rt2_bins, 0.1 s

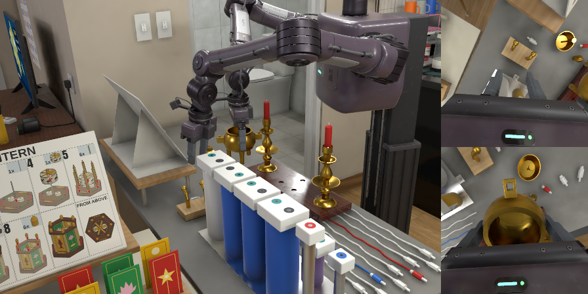R 411 -48 192, 0 0 -100, -4 -100 0, 108. L 568 86 211, 12 -12 -98, -71 -71 0, 44. Base. Camera 665 1242 733, -13 -91 -39, -98 17 -5

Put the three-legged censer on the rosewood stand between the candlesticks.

0 125 133 127 128 128 141 28 128 128 128 128 128 128 153 128 128 128
